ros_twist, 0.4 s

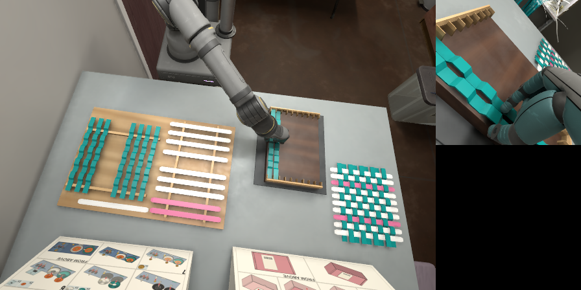R 441 357 44, 0 0 -100, 5 100 0, 10, tips 12 23 105, 13 54 105, 5 37 61. Base. Camera 708 170 690, -33 1 -94, -10 99 5

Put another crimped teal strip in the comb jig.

twist: {linear: {x: 0.003, y: -0.020, z: 0.047}, angular: {x: 0.00, y: 0.00, z: 0.00}}
gripper: {position: 0.013}
thumb: {thumb_x: 0.000, thumb_y: 0.000, thumb_z: 0.000}
index: {index_x: 0.000, index_y: 0.002, index_z: -0.001}
middle: {middle_x: 0.000, middle_y: 0.000, middle_z: 0.000}
cmd_vel: {linear: {x: 0.000, y: 0.000}, angular: {z: 0.000}}
